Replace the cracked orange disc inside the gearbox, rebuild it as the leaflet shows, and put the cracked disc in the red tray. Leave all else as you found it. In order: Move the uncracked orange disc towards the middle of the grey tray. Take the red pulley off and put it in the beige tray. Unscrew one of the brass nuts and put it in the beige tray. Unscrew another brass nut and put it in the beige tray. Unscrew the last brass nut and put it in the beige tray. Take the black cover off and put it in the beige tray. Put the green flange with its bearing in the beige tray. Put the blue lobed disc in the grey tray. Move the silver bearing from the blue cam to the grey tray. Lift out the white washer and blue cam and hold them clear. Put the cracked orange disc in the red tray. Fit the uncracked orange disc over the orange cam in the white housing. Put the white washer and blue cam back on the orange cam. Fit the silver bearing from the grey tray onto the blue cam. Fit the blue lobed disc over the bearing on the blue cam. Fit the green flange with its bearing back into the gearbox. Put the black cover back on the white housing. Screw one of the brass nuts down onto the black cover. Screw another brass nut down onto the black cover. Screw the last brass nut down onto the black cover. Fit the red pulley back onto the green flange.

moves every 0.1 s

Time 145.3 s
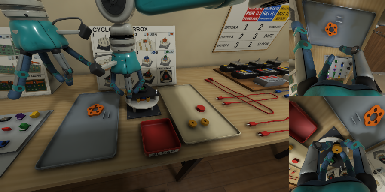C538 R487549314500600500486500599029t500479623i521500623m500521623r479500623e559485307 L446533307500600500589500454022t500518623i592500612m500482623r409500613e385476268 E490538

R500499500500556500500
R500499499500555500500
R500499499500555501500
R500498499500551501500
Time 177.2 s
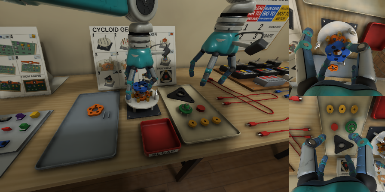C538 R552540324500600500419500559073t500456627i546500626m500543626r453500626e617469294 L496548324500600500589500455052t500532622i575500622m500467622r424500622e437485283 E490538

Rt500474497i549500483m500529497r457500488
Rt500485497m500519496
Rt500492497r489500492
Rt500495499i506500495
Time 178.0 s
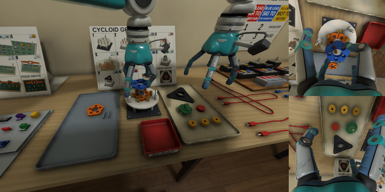C538 R552540324500600500413500550112t500438624i596500608m500563624r405500610e617469293 L495544323500600500591500459052t500532622i575500622m500467622r424500622e435483284 E490538

R499498499500483500500t500508499m500489499 L473489485500483500500
R499498499501487500500t500506500m500489500 L463496480500477500500
R500498499501494500500t500506500m500488500 L457498478500473500500
R501499499t500506500m500488500 L456498477500472500500
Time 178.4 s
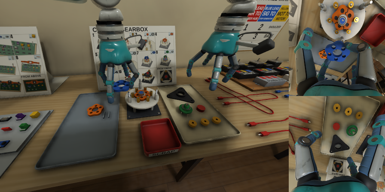C538 R552540324500600501407499536093t500445623i596500608m500552623r404500609e617469293 L481542316500600501599500488052t500532622i575500622m500467622r424500622e417482282 E490538

Rt500507500m500488500 L456499475500472500500
Rt500507500m500488500 L457501476499473500500
Rt500507500m500488500 L457506477499473500500
Rt500508500m500488500 L460514479500475500500e463512477
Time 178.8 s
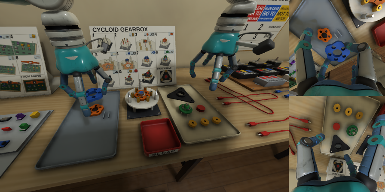C538 R552541324500600501407499536068t500454623i596500608m500536623r404500608e617469293 L459545304500600501594500534052t500532622i575500622m500467622r424500622e396484274 E490538

Rt500508500m500488500 L466524481500479500500
Rt500511500m500488500 L473529485500484500500
Rt500512500m500487500 L481529489499488501500
Rt500513500m500494500 L487525492499492501500
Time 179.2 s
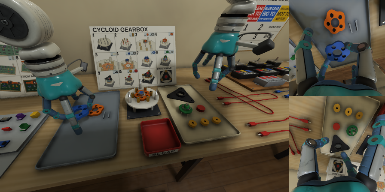C538 R552541324500600501407499536045t500466624i596500608m500524624r404500608e617469293 L449556299500600500585500553052t500532622i575500622m500467622r424500622e386491265 E490538

Rt500513500m500494500 L492522495500496500500
Rt500513500m500496500 L496519497501498500500
Rt500503499i499500501m500493498 L499518499
Rt500506497i497500503m500487495r502500502 L501515499500500500500
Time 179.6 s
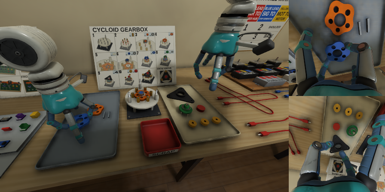C538 R552541324500600501407499536024t500479623i596500609m500516623r404500608e617469293 L446566298499600500582500557052t500532622i575500622m500467622r424500622e385496263 E490538

Rt500503499i500500501m500497499r501500500 L501509499
Rt500508498i498500502m500493497r501500501 L500505499
Rt500511496i497500503m500490494r503500503 L500504499
Rt500498501i501500499m500504501r498500498 L500503500
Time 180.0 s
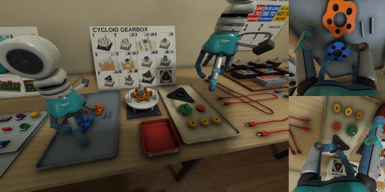C538 R552541324500600501407499536004t500489620i593500611m500506618r407500611e617469293 L447569298499600500582500557052t500532622i575500622m500467622r424500622e386498263 E490538

Rt500496503m500509504
L500499499
hold
Ri501500499
hold
L500500499
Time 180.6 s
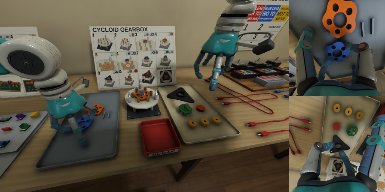C538 R552541324500600501407499536020t500483624i596500609m500517623r404500609e617469294 L446570298499600500582500557052t500532622i575500622m500467622r424500622e386498263 E490538

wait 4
Lt500488496m500517495
Lt500501500m500501500
Lt500501500m500499500
Lt500502500m500497500
Lt500503500m500496500
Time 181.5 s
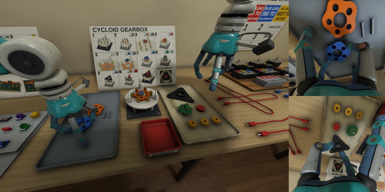C538 R552541324500600501407499536020t500483624i596500608m500517623r404500609e617469293 L447570298499600500582500557056t500535623i575500622m500466622r424500622e386498263 E490538

Li501500499r499500499
Lm500496500
Lt500502500
L500497499t500502500i501500500m500496501r499500500
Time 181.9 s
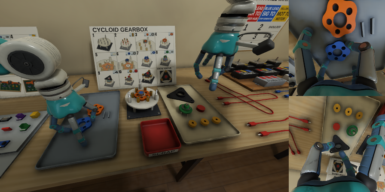C538 R552541324500600501407499536020t500483624i596500608m500517623r404500609e617469293 L447570298499600500582500557059t500536622i576500621m500464622r423500621e386498263 E490538

L500492499t500503500
L500486500t500501501i505500498m500499501r494500497
L500485500i510500495r489500493
L500488499i511500493r489500493
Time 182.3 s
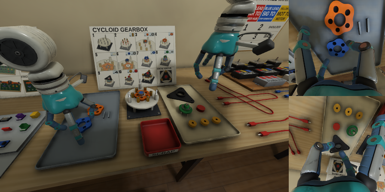C538 R552541324500600501407499536020t500483624i596500608m500517623r404500609e617469293 L446565298500600500582500557064t500538623i583500618m500461623r416500617e385496263 E490538

Li511500493r489500492
Li509500493r492500494
Li507500495r494500495
Li505500496
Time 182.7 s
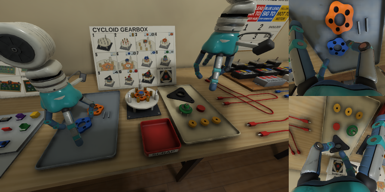C538 R552541324500600501407499536020t500483624i596500608m500517623r404500609e617469293 L446564298499600500582500557063t500538623i594500610m500461623r407500610e385495263 E490538

L503493501500501500500t500491500m500509500r496500497
L508483504500504500500t500488500m500512500
L514472507500507500500t500487500i501500499m500512500
L519464509500509500500t500497499m500504499
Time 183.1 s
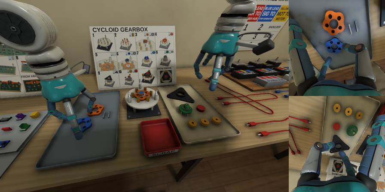C538 R552541324500600501407499536020t500483624i596500608m500517623r404500609e617469293 L450558300499600500585500552043t500527623i596500609m500471623r403500608e387492266 E490538

L526463512500513500500t500490496i498500502m500514495r503500503
L534467516500518500500t500498500i501500500m500504500r501500501
L541474520500523500500t500491497i498500502m500512496r503500502
L545485522500526500500t500501502i501500499m500498502r500500499
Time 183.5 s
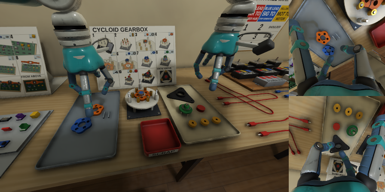C538 R552541324500600501407499536020t500483624i596500608m500517623r404500609e617469293 L467543308500600500597500523024t500519621i595500610m500481621r407500611e399485275 E490538

L547493523500529500500t500496499i500500499m500506498r499500499
L548497524500530500500t500490496i499500501m500515493r499500500
L546498523501528500500t500502501i503500497m500497502r498500498
L544499522501527500500i503500497r497500497
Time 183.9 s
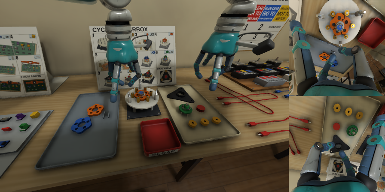C538 R552541324500600501407499536020t500483624i596500608m500517623r404500609e617469293 L487542318499600500598501479017t500517621i594500611m500486620r407500611e421483283 E490538

L537502518501523500500
L526508512501516500500i503500497
L514509506501509500500
L505504502500504499500
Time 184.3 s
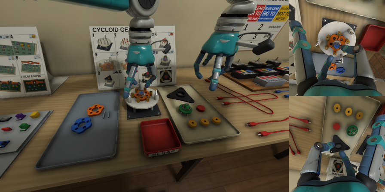C538 R552541324500600501407499536020t500483624i596500608m500517623r404500609e617469293 L497546323499600500591501459030t500522623i594500611m500478623r404500609e437483284 E490538

hold
hold
hold
hold
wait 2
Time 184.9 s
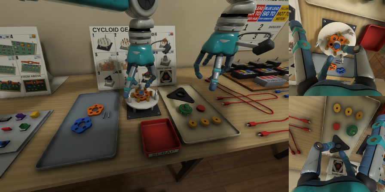C538 R552541324500600501407499536020t500483624i596500608m500517623r404500609e617469293 L497546323500600500591500459030t500522623i594500611m500478623r404500609e437484284 E490538

L500506500
L500513500
L501514499
L500511499
